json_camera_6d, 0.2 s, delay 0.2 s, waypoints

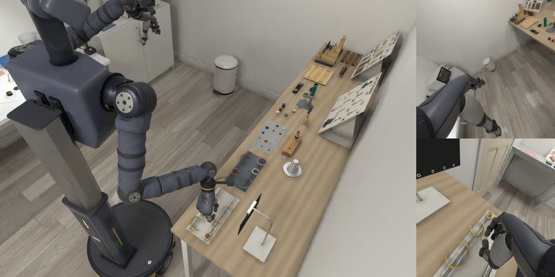R 30 331 1180, 29 61 74, -38 78 -49, 0, tips 17 36 106, 19 58 108, 6 44 74, -10 41 66, -21 39 59. L -264 -472 1252, -3 67 74, -43 67 -61, 96, tips 15 12 123, 21 -106 124, 4 -106 125, -13 -107 122, -28 -104 102. Base. Camera 1945, 3 -67 -74
{"right": {"position": [0.030, 0.331, 1.180], "rotation": [0.878, 0.140, -0.457, -0.381, 0.784, -0.491], "gripper": 0.000, "thumb": [0.017, 0.036, 0.106], "index": [0.019, 0.058, 0.108], "middle": [0.006, 0.044, 0.074], "ring": [-0.010, 0.041, 0.066], "little": [-0.021, 0.039, 0.059]}, "left": {"position": [-0.264, -0.472, 1.252], "rotation": [0.904, 0.334, -0.268, -0.427, 0.665, -0.612], "gripper": 0.096, "thumb": [0.015, 0.012, 0.123], "index": [0.021, -0.106, 0.124], "middle": [0.004, -0.106, 0.125], "ring": [-0.013, -0.107, 0.122], "little": [-0.028, -0.104, 0.102]}, "base": [0.000, 0.000, 0.000]}

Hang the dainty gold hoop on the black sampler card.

{"right": {"position": [0.024, 0.337, 1.190], "rotation": [0.825, 0.220, -0.520, -0.527, 0.631, -0.569], "gripper": 0.000, "thumb": [0.017, 0.036, 0.106], "index": [0.018, 0.058, 0.107], "middle": [0.006, 0.044, 0.074], "ring": [-0.010, 0.041, 0.066], "little": [-0.021, 0.039, 0.059]}, "left": {"position": [-0.264, -0.472, 1.252], "rotation": [0.904, 0.334, -0.268, -0.427, 0.665, -0.613], "gripper": 0.096, "thumb": [0.015, 0.012, 0.123], "index": [0.021, -0.106, 0.124], "middle": [0.004, -0.106, 0.125], "ring": [-0.013, -0.107, 0.122], "little": [-0.028, -0.104, 0.102]}, "base": [0.000, 0.000, 0.000]}
